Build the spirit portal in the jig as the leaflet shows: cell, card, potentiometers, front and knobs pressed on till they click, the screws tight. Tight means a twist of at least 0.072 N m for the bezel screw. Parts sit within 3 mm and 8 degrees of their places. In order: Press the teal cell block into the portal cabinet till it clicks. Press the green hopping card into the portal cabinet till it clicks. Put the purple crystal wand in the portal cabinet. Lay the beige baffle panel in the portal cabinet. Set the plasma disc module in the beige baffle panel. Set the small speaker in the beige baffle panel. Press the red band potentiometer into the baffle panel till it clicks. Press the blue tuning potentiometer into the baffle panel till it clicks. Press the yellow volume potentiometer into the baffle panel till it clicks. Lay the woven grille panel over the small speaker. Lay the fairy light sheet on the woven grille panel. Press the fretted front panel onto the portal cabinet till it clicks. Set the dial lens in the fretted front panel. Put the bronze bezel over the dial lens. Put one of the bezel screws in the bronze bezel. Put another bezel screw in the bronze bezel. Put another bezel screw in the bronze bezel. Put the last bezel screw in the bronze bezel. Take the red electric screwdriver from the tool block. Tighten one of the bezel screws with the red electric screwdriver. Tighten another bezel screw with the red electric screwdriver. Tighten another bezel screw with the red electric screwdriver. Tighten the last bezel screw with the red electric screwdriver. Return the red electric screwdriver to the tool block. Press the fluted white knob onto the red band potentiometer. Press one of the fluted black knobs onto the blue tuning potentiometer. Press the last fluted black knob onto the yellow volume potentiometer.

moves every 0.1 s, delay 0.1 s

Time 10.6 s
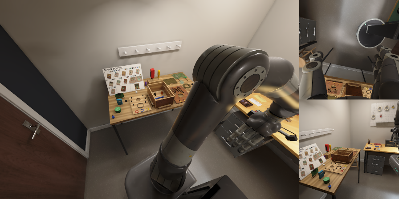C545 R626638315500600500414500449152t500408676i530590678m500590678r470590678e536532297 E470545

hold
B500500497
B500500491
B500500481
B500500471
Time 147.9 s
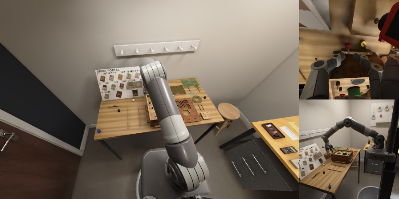C550 R500688417516598486597488523022t500476676i530620661m500521678r470623658e501574341 E495550

R501512499i500503497
R501511499
R500511500i500503497
R500511500i500503497
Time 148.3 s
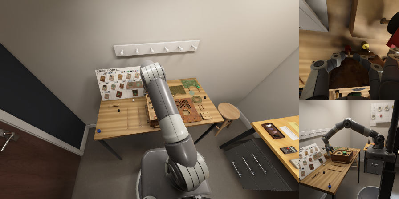C550 R500693417516598485597488523022t500476676i530618663m500521678r470623658e500576342 E495550

R500510500
R500505500
hold
Ri500506495
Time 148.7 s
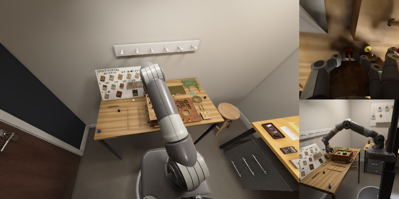C550 R500697417516598485597488523022t500476676i530616665m500521678r470623658e500578343 E495550

hold
hold
Ri500505496
Ri500505496
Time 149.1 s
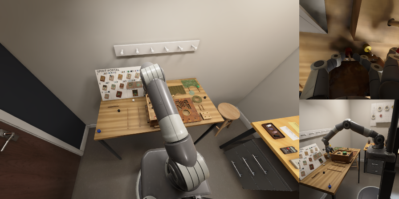C550 R500697417516598486597488523022t500476676i530618663m500521678r470623658e500578343 E495550

Ri500505496
Ri500504496
Ri500503497
hold
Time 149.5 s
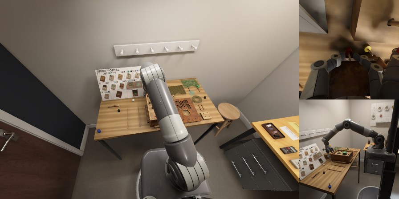C550 R500697417516598486597488523022t500476676i530623659m500521678r470623658e500578343 E495550

Rt500504500m500496500
Rt500505500m500495500
Rm500495500
Rt500505500m500495500
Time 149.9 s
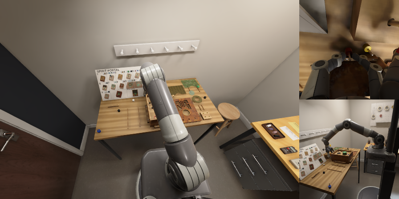C550 R500697417516598486597488523015t500479676i530624657m500518678r470623658e500578343 E495550

Rt500505500m500495500
Rm500495500
Rt500505500m500495500
Rt500505500m500495500
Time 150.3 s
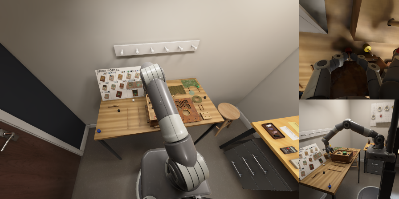C550 R500697417516598486597488523005t500484676i530625657m500513678r470623658e500578343 E495550

Rt500502500m500499500
Rt500513494i500497503m500478489r500499500
Rt500526485i500493506m500458473r500496503
Rt500536476m500447457r500493506
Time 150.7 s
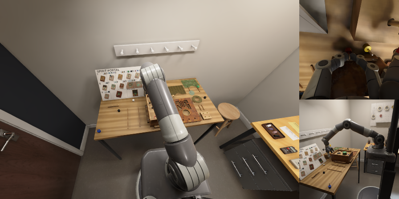C550 R500697417516598486597488523000t500487676i530624658m500510678r470621660e500578343 E495550

Ri500492506m500448458r500493505
Rt500535477i500492506m500448458r500495504
Rt500535478i500492506m500448459r500495503
Ri500492505r500494504
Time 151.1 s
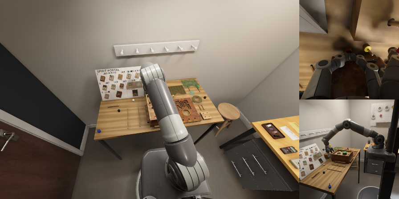C550 R500697417516598486597488523000t500488674i530614666m500509677r470612667e500578343 E495550

Ri500492505
Ri500508494r500509493
Ri500519486r500517486
Rr500518485
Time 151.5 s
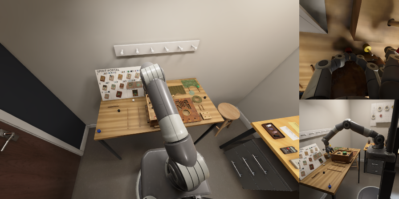C550 R500697417516598486597488523000t500488675i530612667m500509677r470612667e500578343 E495550

Rr500515487
Rr500506495
Rr500501499
hold
hold
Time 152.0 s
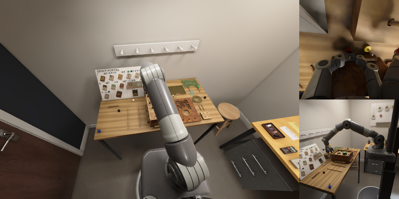C550 R500697417516598486597488523000t500488675i530626656m500509677r470627655e500578343 E495550

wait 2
R500494500
R500489500
R501486500
R501486500
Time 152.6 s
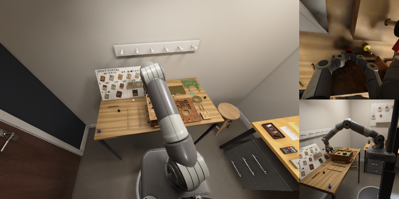C550 R500695417516598486597488523000t500488675i530626656m500509677r470627655e500577342 E495550

R500487500
R500487500
R500486500
R500486500
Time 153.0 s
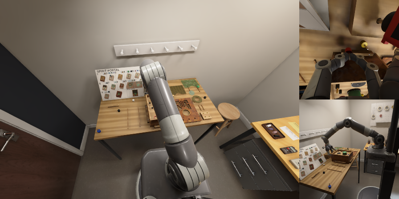C550 R500689417516598486597488523000t500488675i530626656m500509677r470627655e501574341 E495550

R500483500500498499500
R500478501
R500473500500497498500
R500469498500496498500
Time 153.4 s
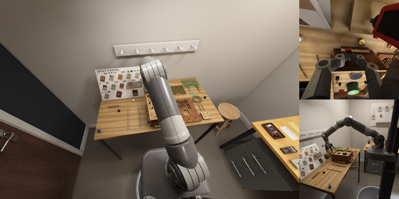C550 R500681417517598486596487524000t500488675i530626656m500509677r470627655e501570339 E495550

R501462494500495497500
R503458488499496497500
R504459474498498498500e506469475
R506465459497500499500
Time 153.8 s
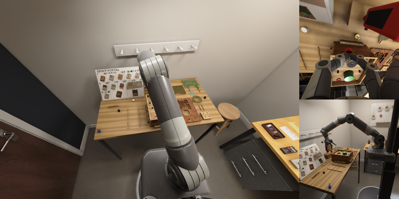C550 R501665415521597488594483531000t500488675i530626656m500509677r470627655e501562332 E495550

R507477447496503501500
R508490441496505502500
R508501439495505503500
R508507439495505504500
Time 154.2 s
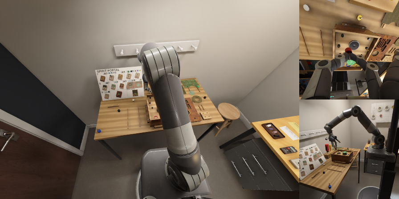C550 R504654393519597484595486528000t500488675i530626656m500509677r470627655e505545317 E495550

R507512441496506504500
R507515445496506504500
R507516452496505504500
R506517459497504503500
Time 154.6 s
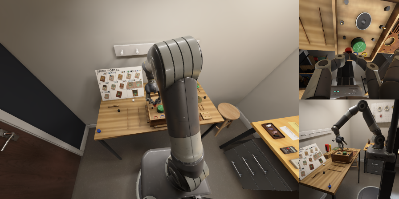C550 R507659368512597477598493521000t500488675i530626656m500509677r470627655e512536303 E495550

R504518469498503502500
R502518478499502502500
R501516488499501501500
R501513495
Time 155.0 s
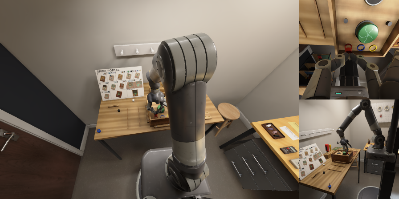C550 R509667353507596474599497517000t500488675i530626656m500509677r470627655e515533299 E495550

R501508499
hold
hold
hold
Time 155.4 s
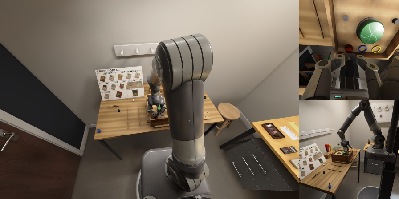C550 R509670352507596474599498516000t500488675i530626656m500509677r470627655e514534301 E495550

hold
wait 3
R500499500499501501500
R501500500
R501503500499500501500
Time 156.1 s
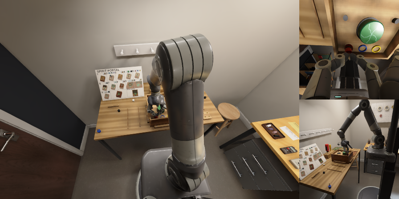C550 R509670352506596473599498516000t500488675i530626656m500509677r470627655e514534301 E495550

R500506500
R500506500
R500505500
R501503500
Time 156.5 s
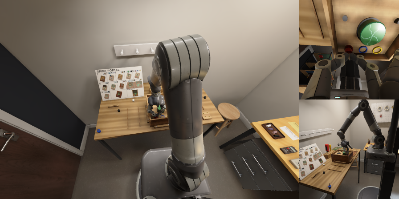C550 R509672352505596472599499516000t500488675i530626656m500509677r470627655e514535303 E495550

R501502501
R501501502
R501500502501500500500
R500500500504499497500
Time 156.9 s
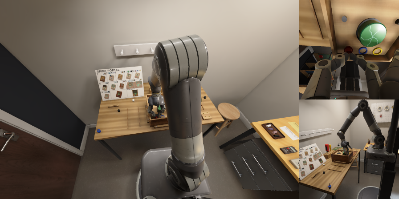C550 R509673352505596472599499516000t500488675i530626656m500509677r470627655e513536304 E495550

R498500497507499495500
R497501496508499494500
R498502496506498495500
R499503498504499497500
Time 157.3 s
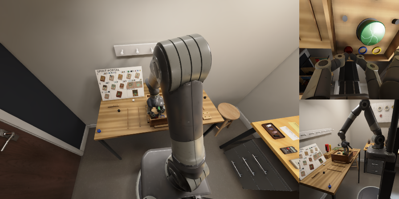C550 R509673352511597480598492516000t500488674i530626656m500509677r470627655e512534299 E495550

R499505499
R500507500
R500509500
R500512500
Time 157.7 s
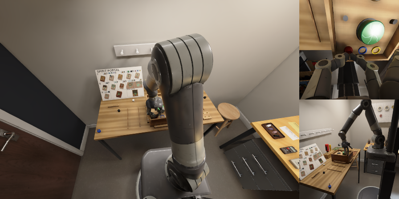C550 R508674352514598484598489517000t500488674i530626656m500509677r470627655e512533298 E495550

R500513499
R500514500r500499501
hold
hold
R500508500
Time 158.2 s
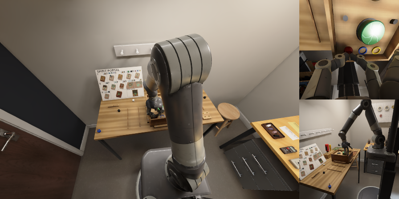C550 R508674352514598485598489517000t500488674i530626656m500510676r470626655e511533298 E495550

R500503500
R500500500
R500497500
R500497500
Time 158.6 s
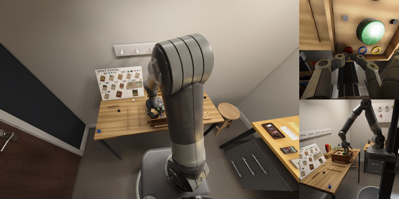C550 R509674351514598484598489517000t500488674i530626656m500509677r470626656e512533297 E495550

R500498500499500500500
hold
hold
hold
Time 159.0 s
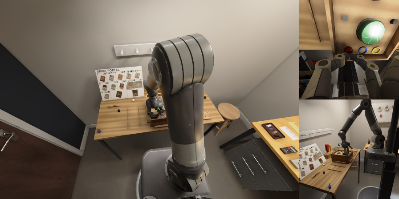C550 R509673351514598483598489517000t500488674i530626656m500509677r470626656e512533297 E495550

hold
hold
R500501499
R500503499
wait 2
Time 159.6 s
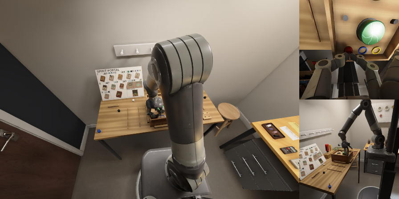C550 R509674351514598484598489517000t500488674i530626656m500509677r470626656e512533297 E495550

hold
Rt500519491m500470484
Rt500501500m500499500
Rt500498500m500501500
Rt500497500m500502500
Rt500497499m500502499
Rt500496500m500503500
Rt500497500
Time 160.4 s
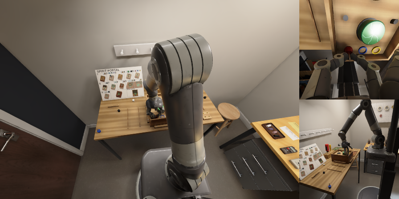C550 R508674351514598483598489517004t500485675i530626656m500513677r470626656e512533297 E495550

Rt500499500m500503500
R500497501t500498500i500499501m500503500
R500491500t500498501r500499501
R500486500m500502501
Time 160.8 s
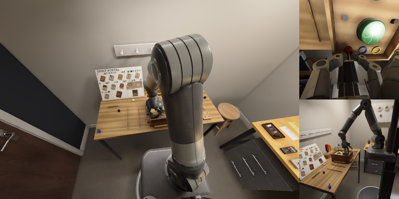C550 R509674351514598483598489517010t500483675i530626656m500516677r470626656e512533297 E495550

R501483500t500498501
R501486500
R500494500
hold
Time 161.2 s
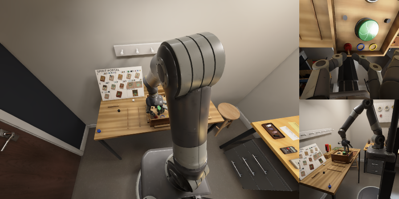C550 R509667351514598484598489517014t500481676i530625656m500518678r470625656e515531293 E495550

hold
hold
hold
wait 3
R490498498t500494500m500506500
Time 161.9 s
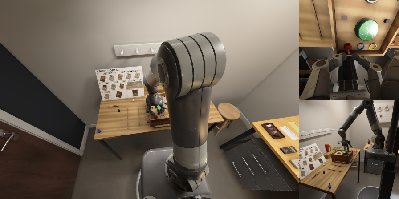C550 R509667351514598483598489517014t500480676i530625656m500518678r470625656e515531293 E495550

R479496496500501500500
R469494495500502499500
R462494494499502499500
R453494493499502499500
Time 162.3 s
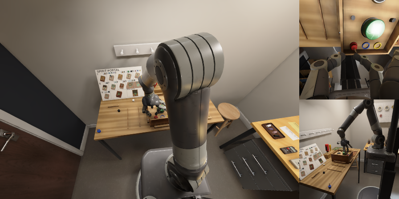C550 R500665350514598483598488515024t500476676i530625656m500523678r470625656e513531292 E495550

R446495491499503499500
R442497490499504499500
R442500491499504499500
R441504491499503500500
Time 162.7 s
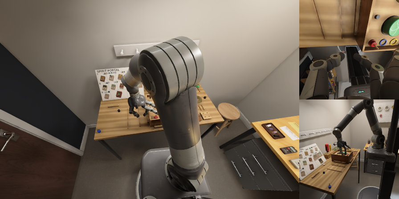C550 R478663346515597481598486511026t500475676i530625656m500524678r470625656e505533292 E495550

R441507491498503501500
R442509491498504501500
R442510491499504501500
R442512491499504501500
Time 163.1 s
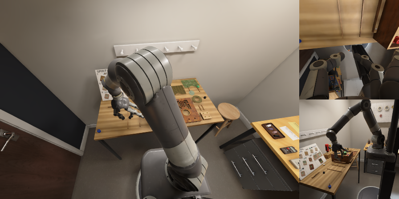C550 R452666342515596478599486506026t500475676i530625656m500524678r470625656e492540296 E495550

R443513491499504502500
R443515492499504502500
R444515492499504502500
R446516493500504502500
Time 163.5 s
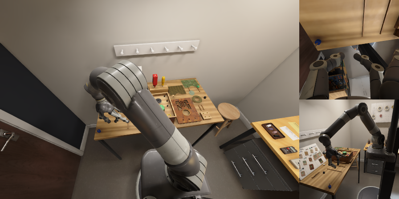C550 R426671337513596475599486500026t500475676i530625656m500524678r470625656e478550299 E495550

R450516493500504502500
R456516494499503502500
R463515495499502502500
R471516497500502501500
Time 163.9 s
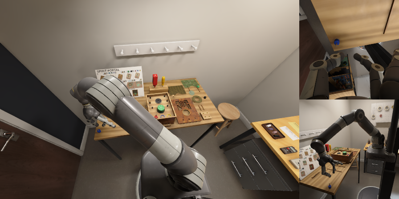C550 R404678334511596474599487495026t500475676i530625656m500524678r470625656e465563301 E495550

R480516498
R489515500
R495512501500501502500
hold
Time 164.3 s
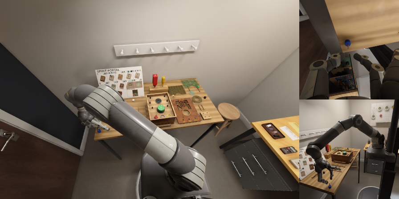C550 R394685332511596473599487494026t500475676i530625656m500524678r470625656e459573302 E495550

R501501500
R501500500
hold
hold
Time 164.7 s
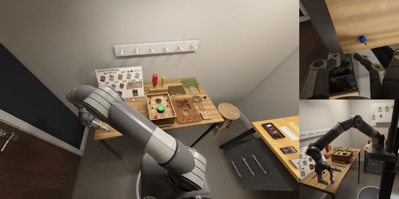C550 R394687332509596473599489493026t500475676i530625656m500524678r470625656e459573302 E495550

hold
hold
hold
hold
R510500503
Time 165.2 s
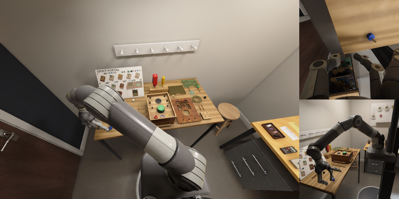C550 R394687332509596473599489493026t500475676i530625656m500524678r470625656e459573302 E495550

R522500507
R531499510
R535499511
R533499511
